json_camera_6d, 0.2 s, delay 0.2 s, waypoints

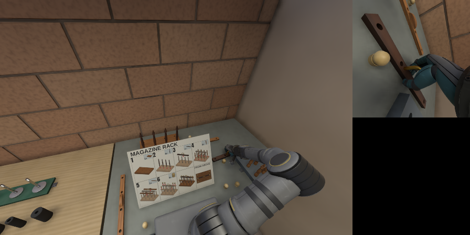R 375 253 826, 32 67 67, -36 -57 74, 19, tips 13 25 103, 19 57 105, 6 57 104. Base. Camera 720, 0 -79 -61
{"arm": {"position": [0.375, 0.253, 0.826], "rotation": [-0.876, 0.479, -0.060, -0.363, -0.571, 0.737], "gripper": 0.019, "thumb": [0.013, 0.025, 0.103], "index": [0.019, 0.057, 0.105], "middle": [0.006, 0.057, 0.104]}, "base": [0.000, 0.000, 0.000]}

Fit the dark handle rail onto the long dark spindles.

{"arm": {"position": [0.365, 0.214, 0.795], "rotation": [-0.878, 0.475, -0.064, -0.363, -0.571, 0.737], "gripper": 0.005, "thumb": [0.013, 0.034, 0.101], "index": [0.019, 0.051, 0.104], "middle": [0.005, 0.053, 0.103]}, "base": [0.000, 0.000, 0.000]}
